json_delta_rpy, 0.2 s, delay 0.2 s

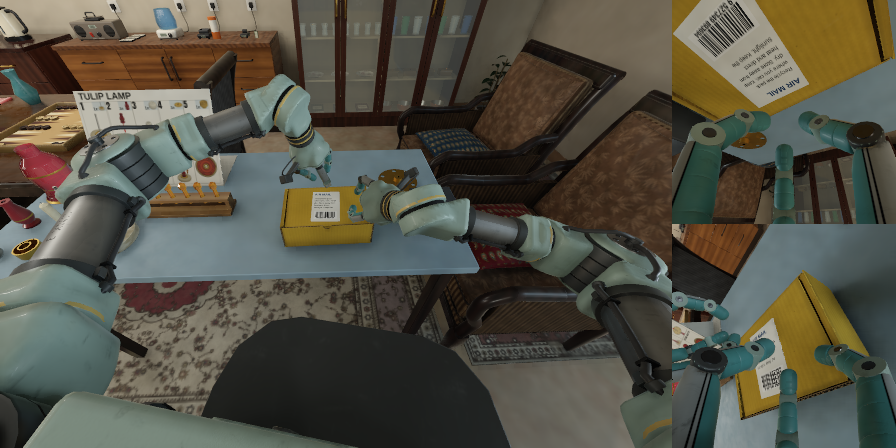R 558 19 133, 70 45 -56, -47 -30 -83, 38, tips 0 -19 146, 20 31 148, -20 17 148. L 624 129 145, 37 -17 -91, -6 98 -20, 31, tips 0 24 147, 20 -11 147, -20 -11 147. Base. Head 9 47. Camera 91 2 542, 67 11 -73, 16 -99 -1

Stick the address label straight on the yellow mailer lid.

{"right": {"grip": 0.16, "index": {"index_x": -0.1, "index_y": -1.1, "index_z": 0.1}}, "left": {"grip": 0.21}}
